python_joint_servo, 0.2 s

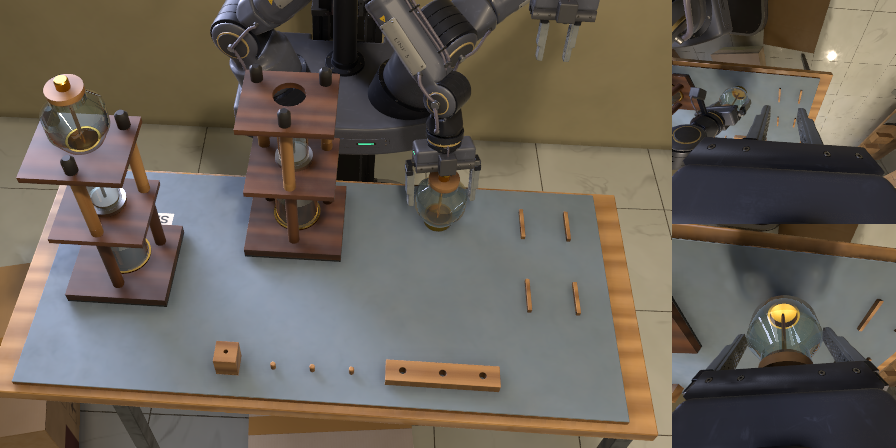R joints -75 61 -22 88 -2 41 52, 346 215 95, 26 5 -97, -18 98 0, 110. L joints -49 -58 -21 116 -47 112 14, 174 400 317, 26 -1 -97, 0 100 -1, 38. Torso joints 505. Base. Camera 1317 86 1280, -60 -5 -80, -7 100 0
right.servo_j([-1.309, 1.072, -0.389, 1.538, -0.041, 0.707, 0.902])
right.gripper.move(0.110)
left.servo_j([-0.861, -1.009, -0.370, 2.023, -0.813, 1.947, 0.238])
left.gripper.move(0.038)
torso.move(0.505)
base.move(0.000, 0.000, 0.000)

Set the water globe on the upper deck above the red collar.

right.servo_j([-1.308, 1.072, -0.389, 1.537, -0.041, 0.710, 0.901])
right.gripper.move(0.070)
